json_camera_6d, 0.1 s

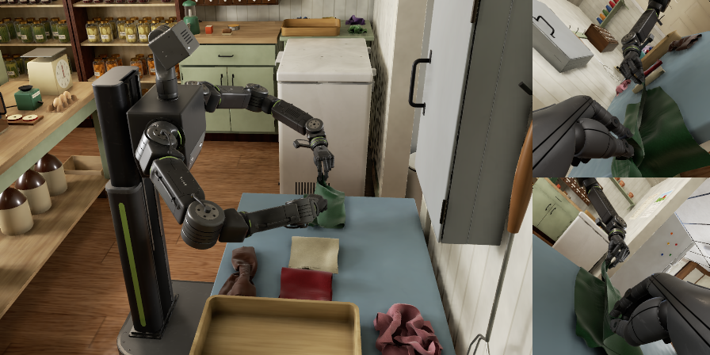R 149 115 1609, 21 57 79, 34 -80 49, 0, tips 14 38 102, 19 47 105, 4 44 104, -8 36 47, -19 35 43. L 197 1 1820, 10 99 1, -11 0 99, 0, tips 12 -35 106, 22 -43 106, 2 -39 106, -8 -36 47, -18 -35 43. Base. Camera 1675, -3 -88 -47
{"right": {"position": [0.149, 0.115, 1.609], "rotation": [-0.917, -0.160, 0.366, 0.336, -0.803, 0.492], "gripper": 0.000, "thumb": [0.014, 0.038, 0.102], "index": [0.019, 0.047, 0.105], "middle": [0.004, 0.044, 0.104], "ring": [-0.008, 0.036, 0.047], "little": [-0.019, 0.035, 0.043]}, "left": {"position": [0.197, 0.001, 1.820], "rotation": [-0.989, 0.100, -0.109, -0.109, 0.004, 0.994], "gripper": 0.000, "thumb": [0.012, -0.035, 0.106], "index": [0.022, -0.043, 0.106], "middle": [0.002, -0.039, 0.106], "ring": [-0.008, -0.036, 0.047], "little": [-0.018, -0.035, 0.043]}, "base": [0.000, 0.000, 0.000]}

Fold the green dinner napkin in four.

{"right": {"position": [0.146, 0.118, 1.611], "rotation": [-0.925, -0.150, 0.349, 0.319, -0.806, 0.498], "gripper": 0.000, "thumb": [0.014, 0.043, 0.101], "index": [0.019, 0.042, 0.104], "middle": [0.005, 0.042, 0.103], "ring": [-0.008, 0.036, 0.047], "little": [-0.018, 0.035, 0.043]}, "left": {"position": [0.194, 0.003, 1.822], "rotation": [-0.990, 0.094, -0.104, -0.104, 0.003, 0.995], "gripper": 0.000, "thumb": [0.013, -0.053, 0.100], "index": [0.018, -0.035, 0.103], "middle": [0.004, -0.032, 0.102], "ring": [-0.009, -0.035, 0.047], "little": [-0.018, -0.035, 0.043]}, "base": [0.000, 0.000, 0.000]}
